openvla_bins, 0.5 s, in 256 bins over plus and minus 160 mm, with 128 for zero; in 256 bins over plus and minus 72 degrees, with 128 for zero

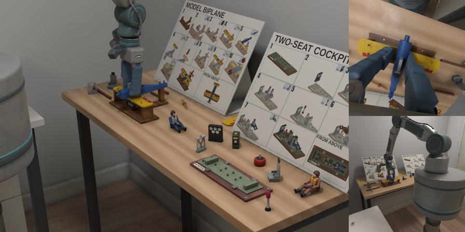R -148 -84 1882, -5 94 33, -53 -30 79, 32. Base. Camera 726, -4 -92 -39

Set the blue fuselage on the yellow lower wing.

128 127 128 128 128 128 104 128 128 128
